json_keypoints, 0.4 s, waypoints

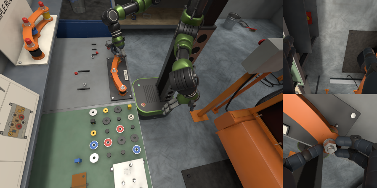R 407 71 65, 4 -4 -100, 56 -83 5, 19, tips 0 -20 128, 12 18 130, -12 15 129. L 161 541 130, 3 8 -100, -100 7 -2, 126, tips 0 75 145, 12 -74 147, -12 -74 147. Base. Camera 465 762 702, -21 -50 -84, -97 20 12
{"right": {"points": [402.9, 75.6, 185.1, 396.3, 86.8, 64.2, 418.1, 54.5, 66.4], "thumb": [0.0, -19.8, 128.0], "index": [11.5, 17.6, 129.7], "middle": [-11.5, 15.1, 129.1]}, "left": {"points": [158.0, 530.5, 249.9, 88.5, 545.9, 128.8, 234.1, 535.1, 131.9], "thumb": [0.0, 75.2, 145.4], "index": [11.5, -74.1, 146.5], "middle": [-11.5, -74.1, 146.5]}, "base": [0.0, 0.0, 0.000]}

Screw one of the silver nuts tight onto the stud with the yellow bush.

{"right": {"points": [400.9, 71.5, 185.7, 390.6, 74.4, 65.1, 422.0, 67.1, 66.6], "thumb": [0.0, -15.3, 129.1], "index": [11.5, 13.5, 130.2], "middle": [-11.5, 12.1, 130.3]}, "left": {"points": [158.2, 530.5, 249.8, 88.7, 546.0, 128.7, 234.3, 535.2, 131.8]}, "base": [0.0, -0.1, 0.000]}
